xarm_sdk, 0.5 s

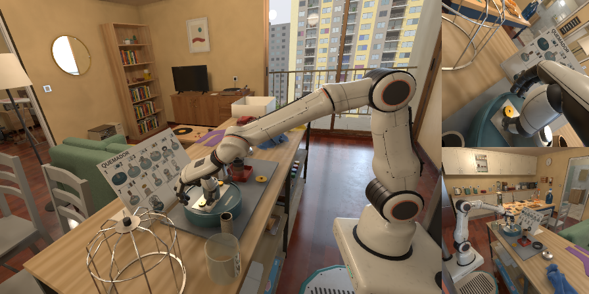R 703 20 924, 12 -17 -98, 99 5 11, 62, tips 21 25 177, 34 108 178, 9 108 178, -14 57 94, -31 56 85. Camera 455 656 1426, 20 -89 -40, -98 -18 -8
arm.set_servo_cartesian([703.3, 19.5, 923.5, 173.6, 10.2, 91.9])
arm.set_gripper_position(388)
arm.move_thumb(21.5, 24.6, 176.6)
arm.move_index(33.8, 108.3, 177.8)
arm.move_middle(9.0, 108.0, 177.7)
arm.move_ring(-14.1, 56.9, 93.7)
arm.move_little(-30.6, 55.8, 85.0)

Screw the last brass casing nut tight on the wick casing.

arm.set_servo_cartesian([743.0, 35.5, 923.2, 173.6, 10.2, 92.0])
arm.set_gripper_position(389)
arm.move_thumb(21.5, 25.4, 176.3)
arm.move_index(33.7, 108.4, 177.8)
arm.move_middle(8.9, 108.8, 178.2)
arm.move_ring(-14.6, 57.1, 93.7)
arm.move_little(-30.3, 55.8, 85.0)
